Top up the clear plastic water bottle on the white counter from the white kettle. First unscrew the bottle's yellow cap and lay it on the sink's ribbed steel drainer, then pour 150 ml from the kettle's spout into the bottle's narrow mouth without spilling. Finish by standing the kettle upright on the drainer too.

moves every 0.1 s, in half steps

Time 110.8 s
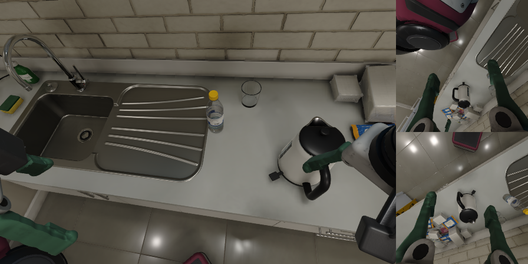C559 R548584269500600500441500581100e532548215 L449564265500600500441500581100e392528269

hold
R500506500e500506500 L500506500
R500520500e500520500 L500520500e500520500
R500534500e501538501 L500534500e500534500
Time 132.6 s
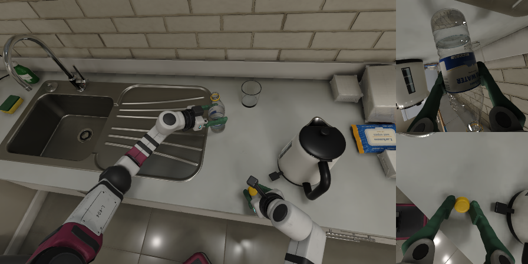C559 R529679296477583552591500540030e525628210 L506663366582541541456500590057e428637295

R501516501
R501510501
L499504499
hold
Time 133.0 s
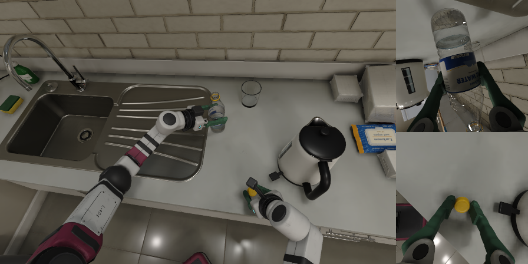C559 R529681296478583552591500541030e525627210 L506663366582541540456500590057e428637295

hold
R500500500499500501522 L500506500500500500536
hold
hold
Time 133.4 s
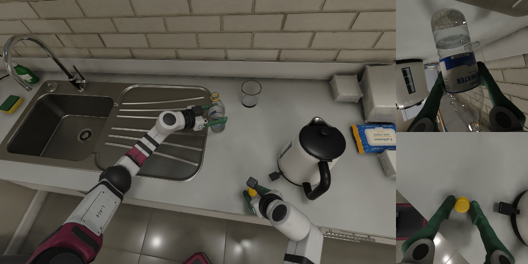C559 R529681296477583551591500541030e526626210 L506663366582541541456499590057e428637295

hold
hold
hold
hold
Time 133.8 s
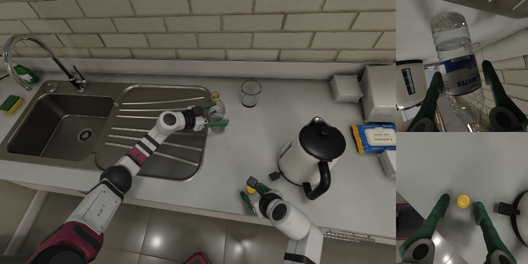C559 R529681296477583551591500541052e526626210 L506664366582541540456500590085e428637294

hold
hold
hold
R501492499 L490494496
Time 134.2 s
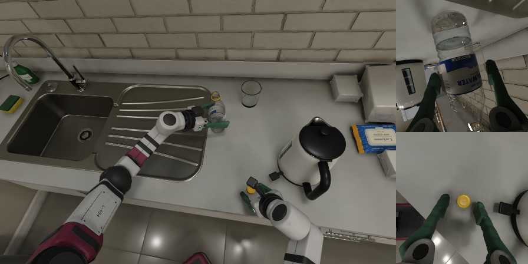C559 R529681296477583551591500541052e526626210 L506663366582541540456500590093e428637294

R501480496 L478486488
R503462492501502501500 L458476479
R504446490501504504508 L442468472500502500500
R506434492501508513500 L438466462503504503500
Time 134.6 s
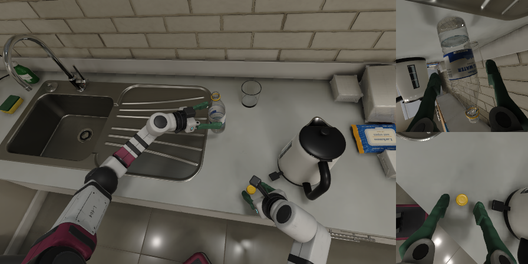C559 R529675295477582552592501540052e525630208 L499660363581541541456500590093e416635293

R509424497501512524519 L441470454508506506497
R511416503502516531500 L456482440517514512500
R514410506502522537526 L476494432524522516494
R515408507504524541500 L496504429532528522500
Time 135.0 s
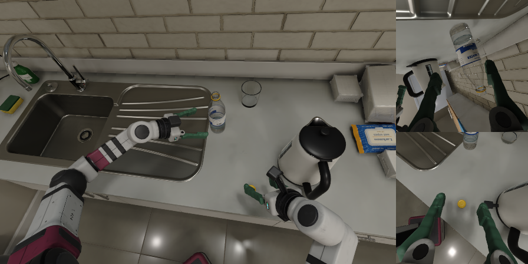C559 R532655295466575557594522527073e531625208 L487655350581544538465485593088e398628289

R514408509504524544520 L511510428538532525496
R514406509504522544500 L522512437541534522500
R515406507504522541508 L531512448541536519495
R517406506504522541500 L539508457541536519500
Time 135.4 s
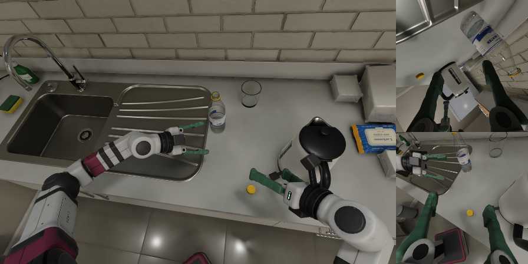C559 R534637296455562564587548514094e538618208 L491657337582547532489457590082e396629288

R515404507502522542503 L543506464541536516495
R518404507502522542500 L543506470541536513500
R518404507505522543500 L541506474542538512495
R520404506505522543500 L540504478544538511500
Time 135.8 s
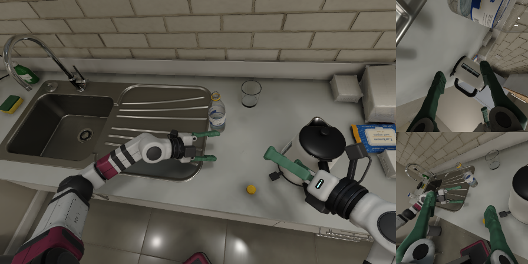C559 R539613298449543574565576500100e542611208 L501659329585548524522429567070e403635287

R520406506502522542500 L539502479544536508495
R520412506502520540500 L536502479544536508500
R518424505502516534500 L533502479544536508495
R514444503502512526500 L527502479544536505500
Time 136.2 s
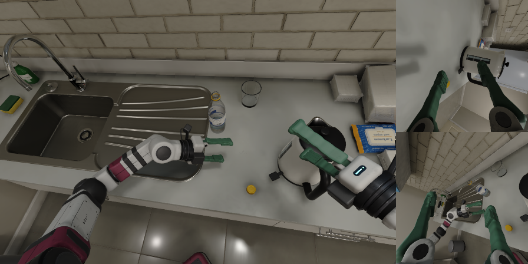C559 R543593299450528582539592493100e545605208 L509659324587547516541414531061e410640287

R508464503503508517500 L526502478544536505496
R504482501 L523504478542536506500
R501496501501502501500 L520504478544536508497
L517504475544538508500
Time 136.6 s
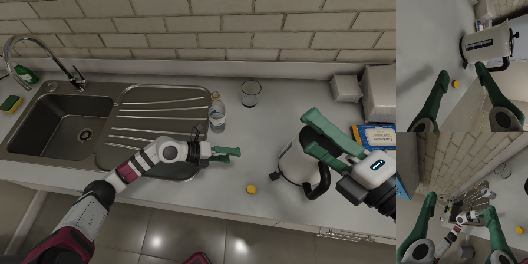C559 R544588300451523584532595493100e545604208 L514660320588547508547412494056e415643286

L516504473544538508500
L516508473542538509500
L516510473541538511500
L513512473541538513500
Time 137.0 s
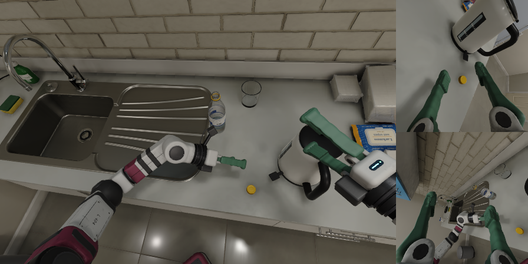C559 R544588300452523585532595493100e545604208 L518661314586552499545424452054e421644287

L510514473539538515500
L510514473538538516500
L512516472536538518500
L510516473538538519500
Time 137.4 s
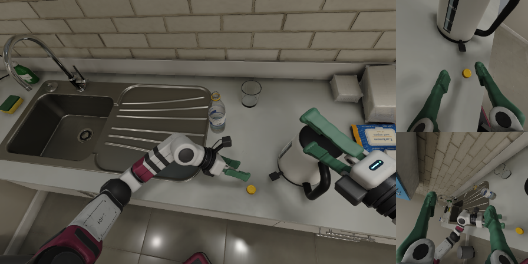C559 R544588300452523585532595493100e545604208 L521665308577563492534449421054e427644287

L509516475539538520500
L508516473536538520500
L508516473535538522500
L506516477532534522500
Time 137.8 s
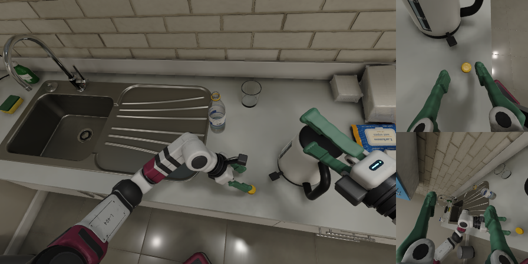C559 R544588300452523585532595493100e545604208 L523669302562578492510482402054e436645287

L506512480528530520500
L503508486521522513500
L503506492514514509500
hold
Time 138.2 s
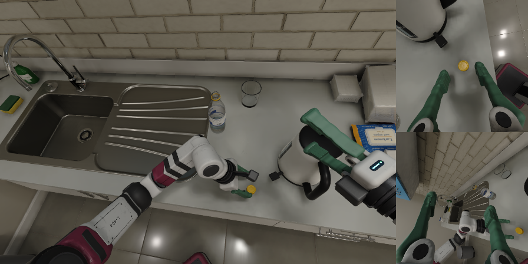C559 R545588300452523585532595493100e545604208 L524671299552585496494500400054e442646285

hold
hold
L503504500
L507512499500500500497
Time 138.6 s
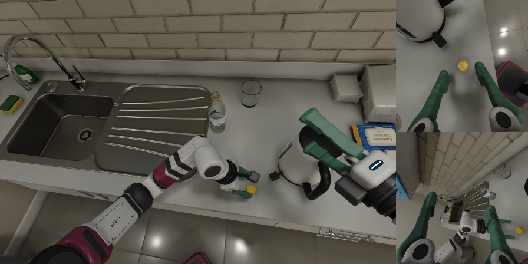C559 R544588300452523585532595493100e545604208 L524672299551586496493500400054e443647284

L510520499
L513526499500500500495
L514530497
L516530499
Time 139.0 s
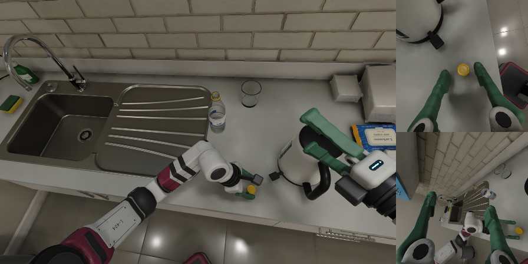C559 R544588300452523585532595493100e545604208 L527678298551586496493500400049e445648282

L514524497
L511518497
L507512499
L506508500
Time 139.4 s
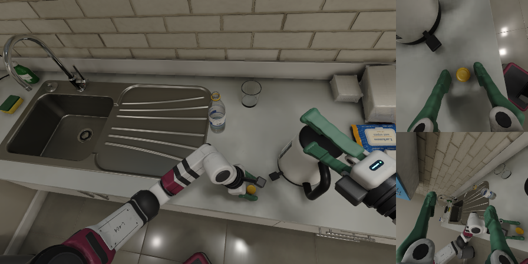C559 R545588300452523585532595493100e545604208 L530682298551586496493500400049e447649280

L503504500500500500497
hold
L499500499500500500469
hold
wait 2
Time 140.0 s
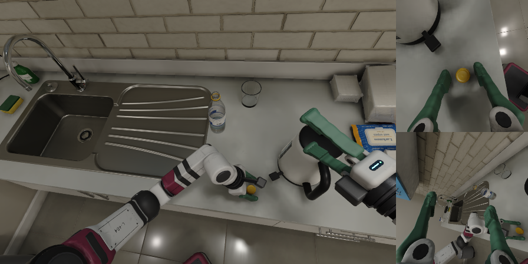C559 R544588300452523585532595493100e545604208 L530682298551586496493500400048e447650279

hold
hold
hold
hold
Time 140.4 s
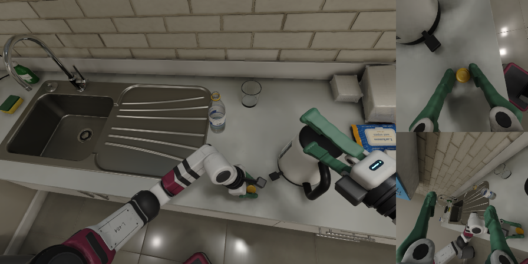C559 R544588300452523585532595493100e545604208 L530683298551586496493500400030e447650279

hold
hold
hold
hold
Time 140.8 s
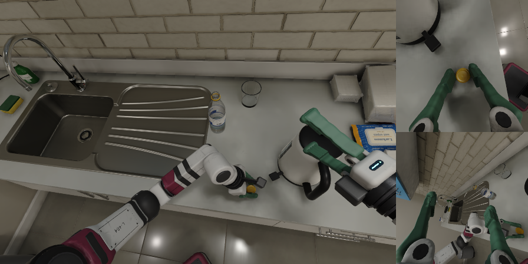C559 R544588300452523585532595493100e545604208 L530683298551586496493500400030e447650279

L500490500
L497480503500498500500
L490472510500492500500
L481470518501486501500
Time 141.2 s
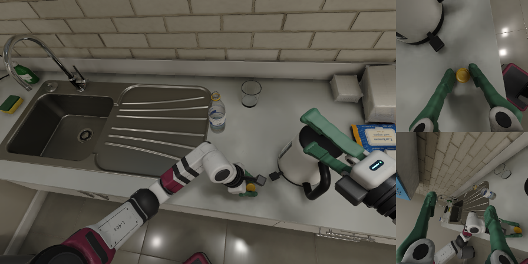C559 R545588300452523585532595493100e545604208 L529679299552586498496500400030e447648281

L463474533500474503500
L447480549499462504500
L434488558499454504500
L425496561500448503500
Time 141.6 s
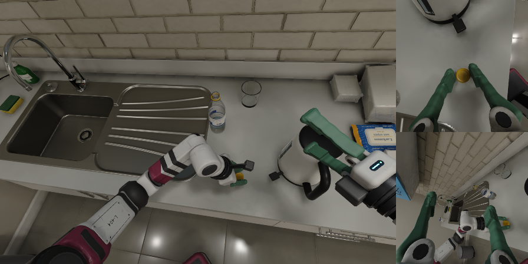C559 R545588300452523585532595493100e545604208 L518674309548587511523500403030e437645286

L421498559500446503500
L420498558500446503500
L417500555500446503500
L414500552501446501500
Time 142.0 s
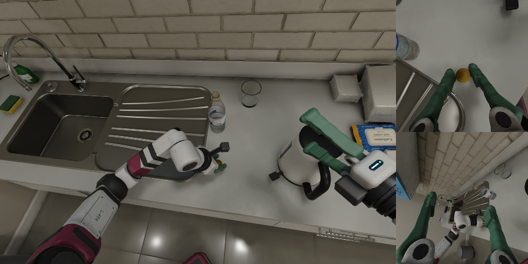C559 R544588300452523585532595493100e545604208 L500674322538588529560500420030e423640291

L413500548500446500500
L412500547500446500500
L410500542503446500500
L412502538503448500500
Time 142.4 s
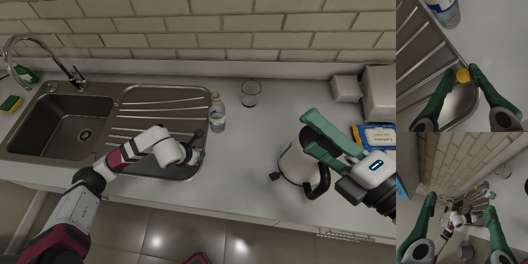C559 R544588300452523585532595493100e545604208 L483674331526588541584500446030e409632293

L420506533501452499500
L433510526501460499500
L454518519501474501500
L474524511501486501500
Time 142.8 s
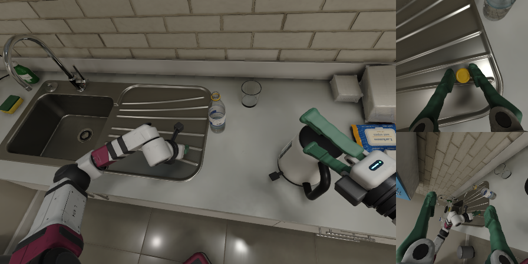C559 R544588300452523585532595493100e545604208 L465676338511587548598500478030e402627293

L489528503
L497526500500498500500
L501520499
L501512499
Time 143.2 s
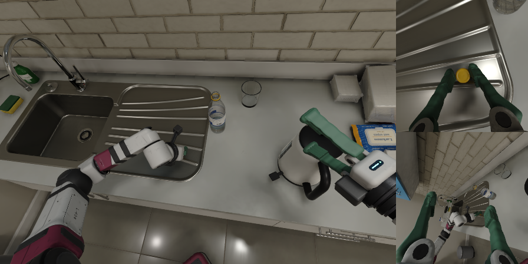C559 R544588300452523585532595493100e545604208 L464682339510587549598500481030e403630291

L500506497
L500502500500500500518
L500500500
hold
